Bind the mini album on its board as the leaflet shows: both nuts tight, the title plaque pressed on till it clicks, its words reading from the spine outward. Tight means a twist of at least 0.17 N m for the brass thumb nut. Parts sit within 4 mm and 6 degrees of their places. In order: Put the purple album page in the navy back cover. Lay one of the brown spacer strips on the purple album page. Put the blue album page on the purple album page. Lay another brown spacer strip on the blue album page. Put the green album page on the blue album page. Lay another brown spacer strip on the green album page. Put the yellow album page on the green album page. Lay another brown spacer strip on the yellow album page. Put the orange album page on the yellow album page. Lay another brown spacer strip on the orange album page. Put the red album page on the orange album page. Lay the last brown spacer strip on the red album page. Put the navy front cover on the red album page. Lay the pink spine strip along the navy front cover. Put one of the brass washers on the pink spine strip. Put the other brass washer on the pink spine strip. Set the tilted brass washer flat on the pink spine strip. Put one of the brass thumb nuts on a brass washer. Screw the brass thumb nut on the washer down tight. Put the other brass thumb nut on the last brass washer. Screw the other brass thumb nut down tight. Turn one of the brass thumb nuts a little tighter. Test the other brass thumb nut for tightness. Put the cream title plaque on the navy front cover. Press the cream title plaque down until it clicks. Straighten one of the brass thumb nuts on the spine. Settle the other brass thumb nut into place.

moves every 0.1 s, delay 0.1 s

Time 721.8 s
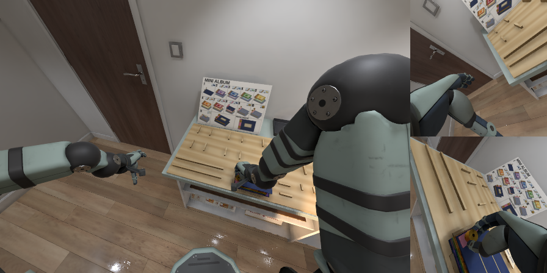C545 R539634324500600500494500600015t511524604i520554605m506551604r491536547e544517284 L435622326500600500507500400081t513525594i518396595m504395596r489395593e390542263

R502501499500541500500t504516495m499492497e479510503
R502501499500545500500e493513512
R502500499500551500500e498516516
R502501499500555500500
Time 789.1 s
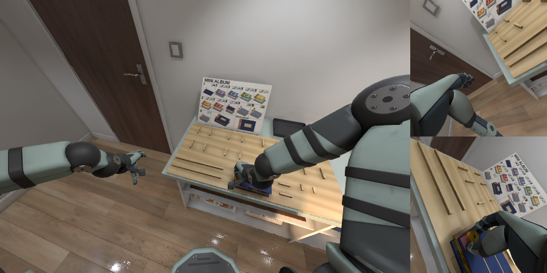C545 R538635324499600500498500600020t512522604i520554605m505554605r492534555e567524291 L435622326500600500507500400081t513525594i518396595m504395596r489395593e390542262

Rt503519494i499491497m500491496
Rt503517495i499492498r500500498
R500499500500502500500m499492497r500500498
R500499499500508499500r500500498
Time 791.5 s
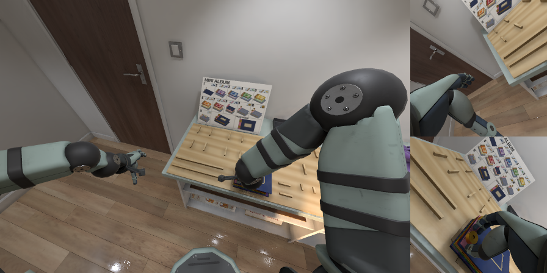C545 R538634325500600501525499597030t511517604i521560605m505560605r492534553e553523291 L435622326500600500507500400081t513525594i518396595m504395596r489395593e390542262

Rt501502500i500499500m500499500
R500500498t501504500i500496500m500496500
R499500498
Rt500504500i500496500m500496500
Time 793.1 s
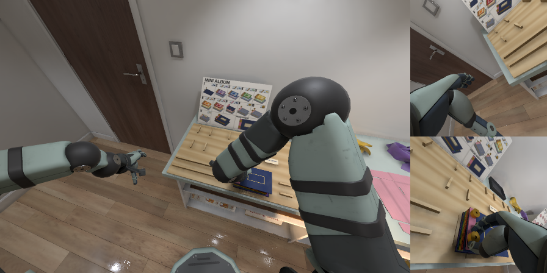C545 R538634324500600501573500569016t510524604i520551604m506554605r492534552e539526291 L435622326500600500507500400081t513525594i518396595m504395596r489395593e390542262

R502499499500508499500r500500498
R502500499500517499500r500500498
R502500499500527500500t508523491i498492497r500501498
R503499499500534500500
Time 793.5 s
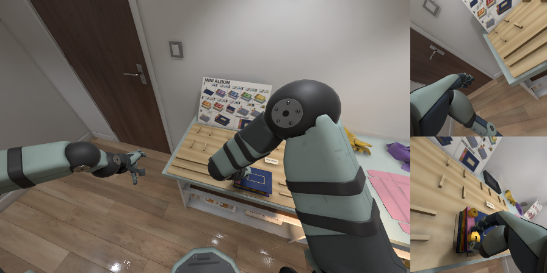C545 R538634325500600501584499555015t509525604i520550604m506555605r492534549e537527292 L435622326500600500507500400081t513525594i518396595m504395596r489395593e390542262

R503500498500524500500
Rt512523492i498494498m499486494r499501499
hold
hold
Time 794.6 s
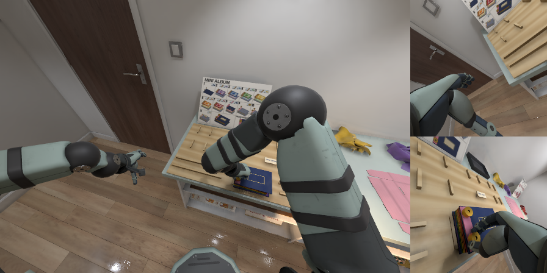C545 R537634325500600501595499531015t510525604i519550605m506556605r491537547e535530293 L435622326500600500507500400081t513525594i518396595m504395596r489395593e390542262

hold
Rt512522491
R502500498t505511497i499497499m499493497
R503500498500500500500t499500500i499500500m500499500
R503499498500499500500t499500500i499501500m500501500
R502499498500499500500t500499500
Ri500501500m500501500
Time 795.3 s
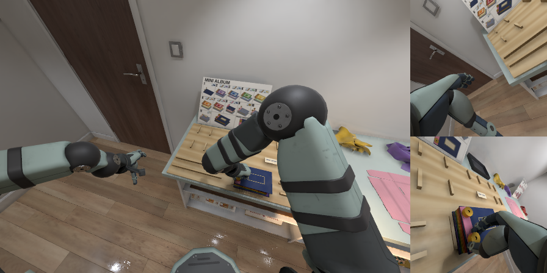C545 R538634325501600501595499532019t509522604i519551605m506556605r491537547e535529293 L435622326500600500507500400081t513525594i518396595m504395596r489395593e390542262

R501499499500501500500t501500500i500502500m500502500
Rt501496500i500507500m500505500r500500501
Rt502493500i500511500m500506500r500499504
Rt503494500m499504500r501498505
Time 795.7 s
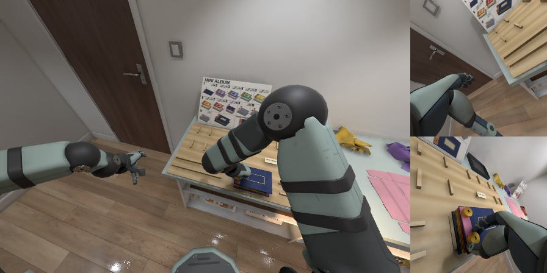C545 R538634325501600501595499532023t510521604i519554605m506559605r491537547e535529293 L435622326500600500507500400081t513525594i518396595m504395596r489395593e390542262

Rt502497500i500505500r501498506
Rt501500500
Ri500500501r500499503
R502496499t500496501i500504501m500504500
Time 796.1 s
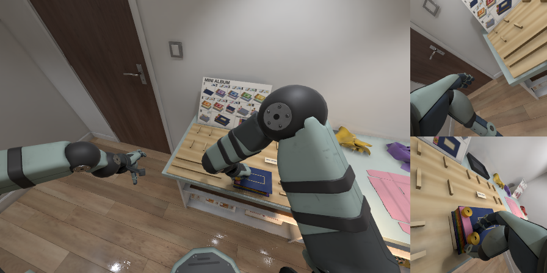C545 R538634325501600501595499532034t512516604i519563605m505563605r492534554e535529293 L435622326500600500507500400081t513525594i518396595m504395596r489395593e390542262

R502491499t500496500m500505500
R508489502500497500500m500504500
R518490508500491500500
R530494514500485501500
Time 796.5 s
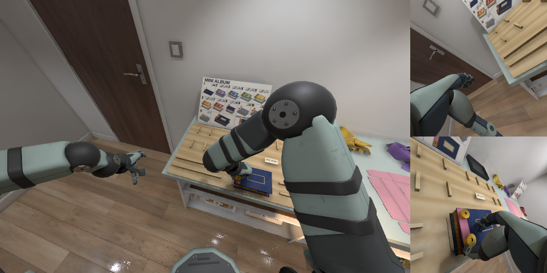C545 R539631325501600501594499534041t512512604i519566606m505567605r492534555e537527292 L435622326500600500507500400081t513525594i518396595m504395596r489395593e390542262

R540498519500480501500
R545500522500477500500
R547500523500476500500
R547500523501476500500
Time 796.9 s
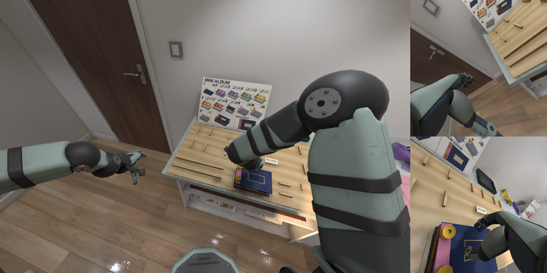C545 R555630334500600500581500559042t512512604i519567606m505567605r492534555e551523291 L435622326500600500507500400081t513525594i518396595m504395596r489395593e390542262

R547500523501476500500
R546500522500477500500
R544501521500477500500
R537500518501480500500
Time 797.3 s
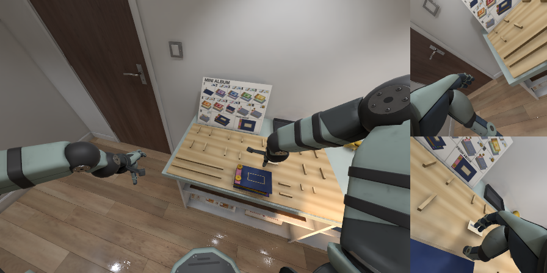C545 R575630344500600500555500583042t512512604i519567606m505567605r492534555e574524288 L435622326500600500507500400081t513525594i518396595m504395596r489395593e389542262

R529500513501485500500
R519499509500490500500
R512499506500493500500
R507499503500495500500
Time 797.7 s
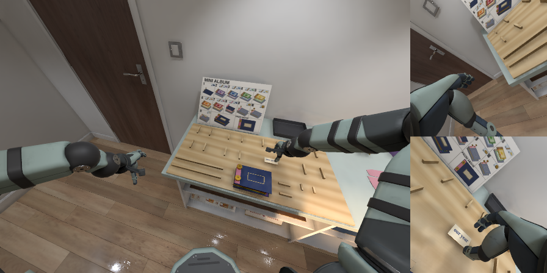C545 R588631351499600500534500594042t512512604i519567606m505567605r492534555e588527284 L434621326500600500507500400081t513525594i518396595m504395596r489395593e389542262

R505500501500497500500
R504499501
hold
R501499499500499500500
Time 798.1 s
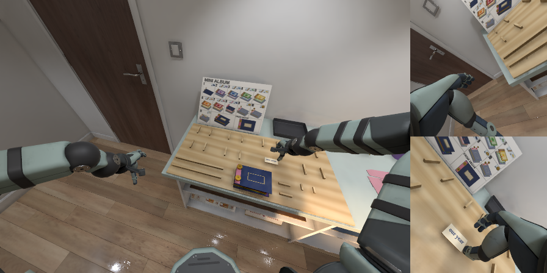C545 R591631352500600500529500596042t512512604i519567606m505567605r492534555e591528283 L434621326500600500507500400081t513525594i518396595m504395596r489395593e389542262

hold
hold
R500500500
R498504500
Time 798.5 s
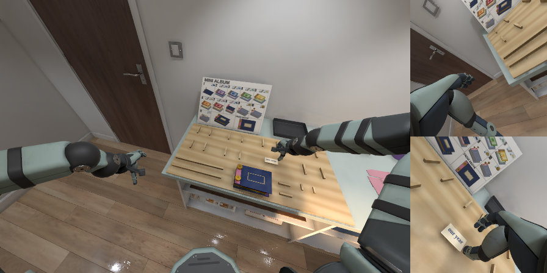C545 R591631352500600500528500596042t512512604i519567606m505567605r492534555e591529283 L434622326500600500507500400081t513525594i518396595m504395596r489395593e389542262

R496508500
R494514501
R493520502500500499500
R495521502
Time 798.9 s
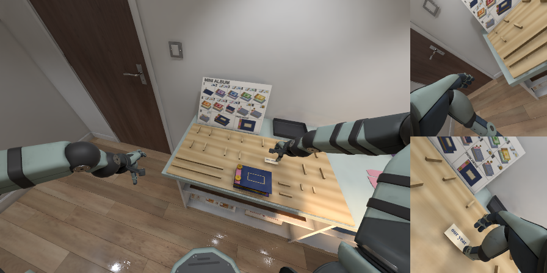C545 R590635353500600500528500596042t512512604i519567606m505567605r492534555e591531286 L434621326500600500507500400081t513525594i518396595m504395596r489395593e389542262

R497519501
R499514499
R500510498
hold
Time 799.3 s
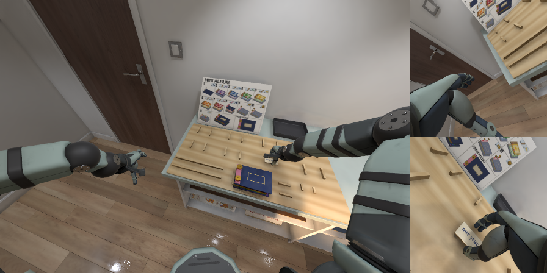C545 R588643354500600500528500596042t512512604i519567606m505567605r492534555e589536291 L434622326500600500507500400081t513525594i518396595m504395596r489395593e389542262

R500501499
hold
hold
Rt501504501i500496500m500496500
Rt501505501i500495500m500495500
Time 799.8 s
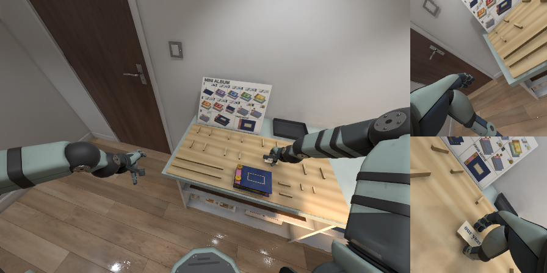C545 R588644354500600500528500596042t512512604i519567606m505567605r492534555e589537291 L434621326500600500507500400081t513525594i518396595m504395596r489395593e389542262

Rt500505500i500495500m500495500
Rt500505500i500494500m500495500
Rt500505500i500494500m500495500
Ri500494500m500495500
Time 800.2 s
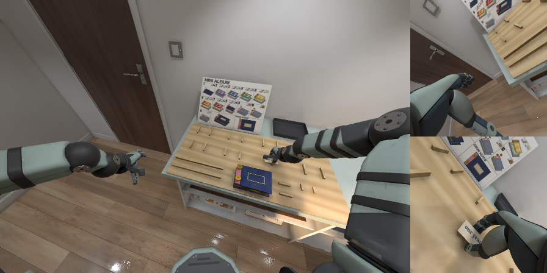C545 R588644354500600500528500596031t513517605i519560606m505561605r492534555e589537291 L434622326500600500507500400081t513525594i518396595m504395596r489395593e389542262

Rt500502499i500498499m500499499
Rt500507498i500497499m500498499
Rt501511498i500496499m500497499r500500497
Rt501510498
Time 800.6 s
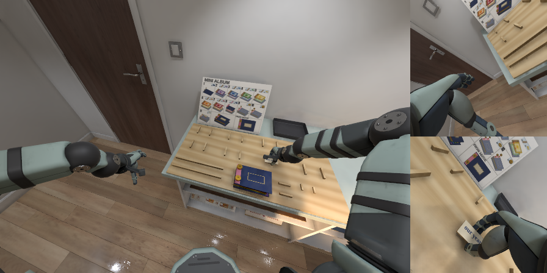C545 R588644354500600500528500596029t512518604i520559606m505560605r492534555e589537291 L434622326500600500507500400081t513525594i518396595m504395596r489395593e389542262

Ri499494499m500496499
Rr500500498
Rr500500498
hold
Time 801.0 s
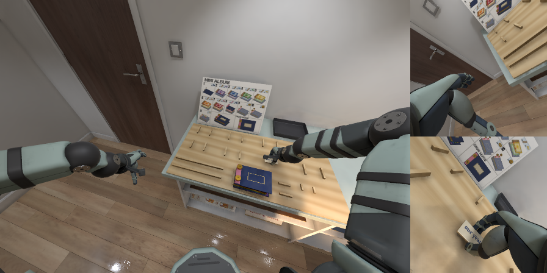C545 R588644354500600500528500596028t512519604i520559606m505560605r492534552e589537291 L434622326500600500507500400081t513525594i518396595m504395596r489395593e389542262

Rr500500498
R500497499
R500492499r500501498
R500483499
R500473499e502485487
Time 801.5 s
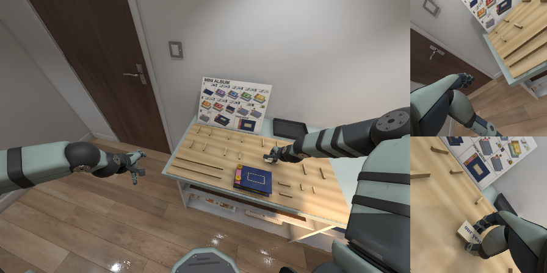C545 R588644354500600500528500596028t512519604i520559606m505560605r492534549e589536291 L434622326500600500507500400081t513525594i518396595m504395596r489395593e389542262

R495470493e500481485
R486474484r500501499
R475482476
R466493468
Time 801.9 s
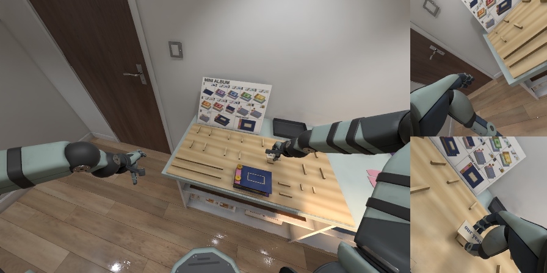C545 R585632351500600500528500596028t512519604i520559606m505560605r492535548e589528284 L434621326500600500507500400081t513525594i518396595m504395596r489395593e389542262

R463499464500501500500
R463501463
R467501468
R475501475
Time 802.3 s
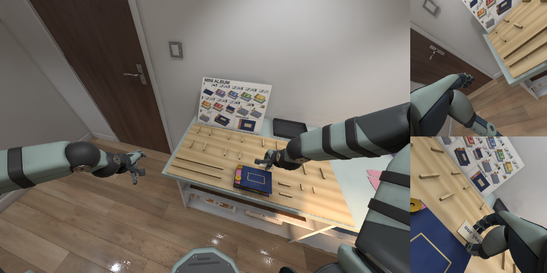C545 R570630336500600501529499596028t512519604i520559606m505560605r492536547e581521283 L434622326500600500507500400081t513525594i518396595m504395596r489395593e389542262

R483501482
R489501488
R493500492
R495500495
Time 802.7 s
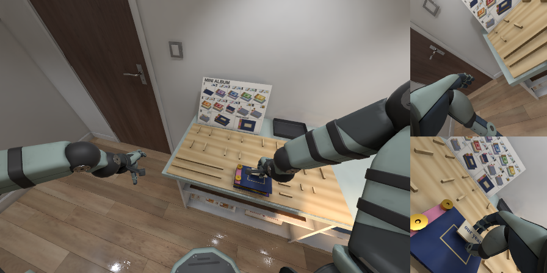C545 R562630328500600500529499596028t512519604i520559606m505560605r492536547e573519284 L435622326500600500507500400081t513525594i518396595m504395596r489395593e390542263

R497500496
hold
R500499498
hold
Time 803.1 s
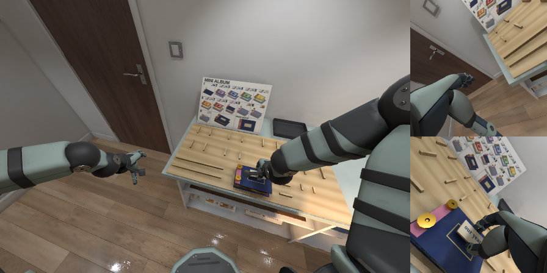C545 R560631326500600500529500596028t512519604i520559606m505560605r492536547e571519284 L435622326500600500507500400081t513525594i518396595m504395596r489395593e390542262

R500499499
hold
hold
R499502497500503499500
R499505496501505498500
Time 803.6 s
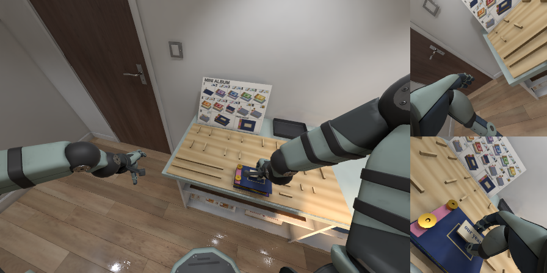C545 R559631326500600500530500596028t512519604i520559606m505560605r492536547e570518284 L435622326500600500507500400081t513525594i518396595m504395596r489395593e389542262

R498506496501504497500
R498506497500502498500
R500505498
R501503498
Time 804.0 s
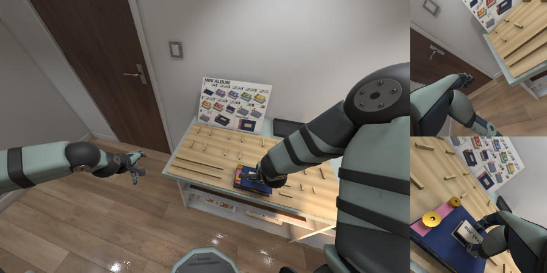C545 R559633325504600501534498594028t512519604i520559606m505560605r492536547e563520288 L435622326500600500507500400081t513525594i518396595m504395596r489395593e390542262

R501502498
hold
R500501499
hold
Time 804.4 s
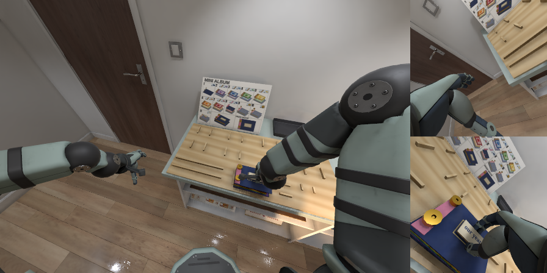C545 R559634325504600501534498594028t512519604i520559606m505560605r492536547e562521289 L435622326500600500507500400081t513525594i518396595m504395596r489395593e390542262

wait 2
R501500499
R501501499
hold
R501501499
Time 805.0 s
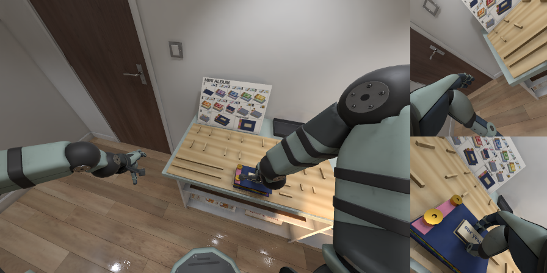C545 R559635325504600501534498594028t512519604i520559606m505560605r492536547e562521289 L435622326500600500507500400081t513525594i518396595m504395596r489395593e390542262

R501502499
R501500499
hold
Rt502509499r500501499
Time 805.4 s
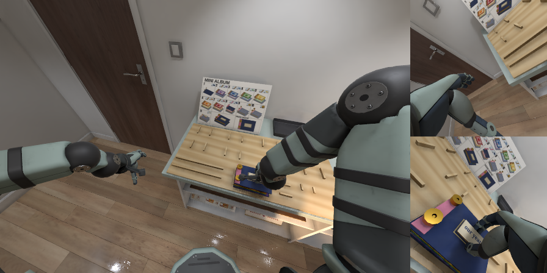C545 R559635325504600501534498594028t513519604i520559606m505560605r492536547e562522289 L435622326500600500507500400081t513525594i518396595m504395596r489395593e390542263

hold
hold
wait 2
Rt501504499i500497499m500498499
R500499499t500499500i500501500m500501500
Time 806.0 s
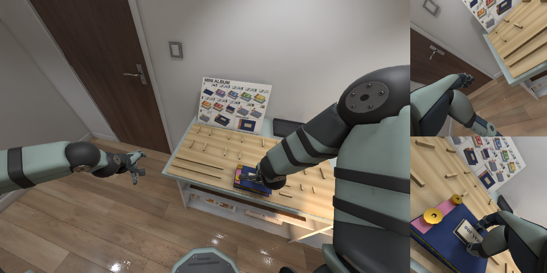C545 R559635325504600501534498594028t513519605i520559606m505559605r492537547e562521289 L435622326500600500507500400081t513525594i518396595m504395596r489395593e390542262

hold
Ri500501500m500501500
Rt500499500i500501500m500501500
Rt500498500i500502500m500502500
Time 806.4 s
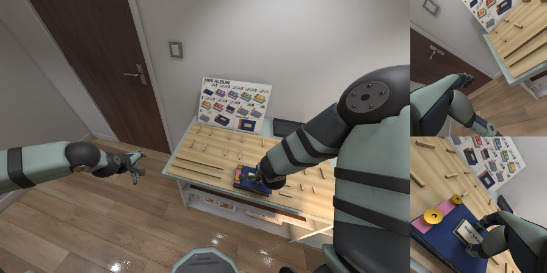C545 R559635325504600501534498594031t513517605i520560606m505561605r492537547e562521289 L435622326500600500507500400081t513525594i518396595m504395596r489395593e390542262

Rt500495500i500505500m500505500r500500501
Ri500505500r500499504
Rt500497500r500497505
Rr500498506
